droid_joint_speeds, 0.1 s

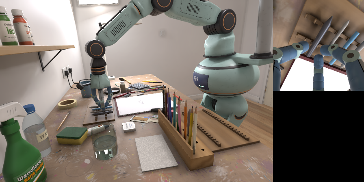R joints -10 64 58 -5 54 103, 637 108 63, 0 -5 -100, 0 -100 5, 18, tips 0 -27 147, 10 6 147, -10 6 146. Torso joints 305. Base. Camera 592 783 328, -16 -94 -30, -98 19 -7

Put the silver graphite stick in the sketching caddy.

[-0.01, 0.19, -0.39, -0.13, 0.25, 0.07, 0.88, 0.000, 0.000, 0.000, 0.000, 0.000, 0.000, 0.000, 0.000, 0.000, 0.000, 0.000, 0.000, 0.00]
